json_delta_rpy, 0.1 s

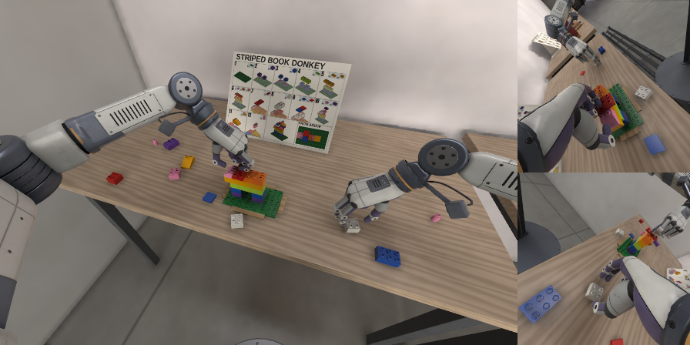R 402 -255 793, 0 0 -100, 5 100 0, 48, tips 15 15 124, 23 78 125, 6 79 125, -10 40 66, -21 39 60. L 530 52 852, 0 -2 -100, 36 93 -2, 23, tips 16 -20 106, 17 -72 105, 6 -44 74, -10 -40 66, -21 -39 59. Base. Head -2 46. Camera 129 -2 1247, 70 -2 -71, -3 -100 0

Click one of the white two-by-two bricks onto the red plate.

{"right": {"grip": 0.51}, "left": {"grip": 0.25}}
